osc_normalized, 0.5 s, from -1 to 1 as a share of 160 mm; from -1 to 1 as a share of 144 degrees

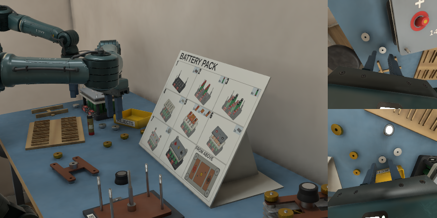R 461 -86 54, -1 0 -100, -28 96 0, 34. L 434 247 59, 0 0 -100, -50 -86 0, 34. Base. Camera -33 -1374 485, 44 85 -29, 88 -48 -5

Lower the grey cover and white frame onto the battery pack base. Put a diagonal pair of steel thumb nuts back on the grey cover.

[0.000, 0.000, -0.038, 0.000, 0.000, 0.000, 0.44, -0.001, 0.000, -0.059, -0.002, 0.000, 0.001, 0.44, 0.000, 0.000, 0.000]
